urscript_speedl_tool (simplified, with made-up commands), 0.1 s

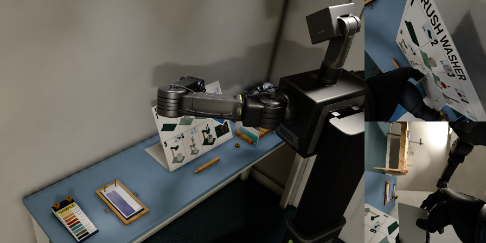R 266 877 1340, -89 46 4, -26 -42 -87, 19, tips 13 24 105, 20 55 105, 5 55 105, -8 34 54, -18 33 50. L 157 897 1402, 50 39 78, 27 -92 29, 72, tips 13 3 104, 20 -84 104, 5 -80 105, -8 -35 48, -18 -34 44. Base. Camera 1157, 5 58 81, 100 -8 0

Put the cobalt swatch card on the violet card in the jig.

right: speedl(in_tool([0.000, 0.000, 0.000, 0.00, 0.00, 0.00]), a=5)
right: rq_move(196)
right: set_thumb([0.000, 0.000, 0.000])
right: set_index([0.000, 0.000, 0.000])
right: set_middle([0.000, 0.000, 0.000])
right: set_ring([0.000, 0.000, 0.000])
right: set_little([0.000, 0.000, 0.000])
left: speedl(in_tool([0.000, 0.000, 0.000, 0.00, 0.00, 0.00]), a=5)
left: rq_move(74)
left: set_thumb([0.000, 0.000, 0.000])
left: set_index([0.000, 0.000, 0.000])
left: set_middle([0.000, 0.000, 0.000])
left: set_ring([0.000, 0.000, 0.000])
left: set_little([0.000, 0.000, 0.000])
set_base([0.000, 0.000, 0.00])
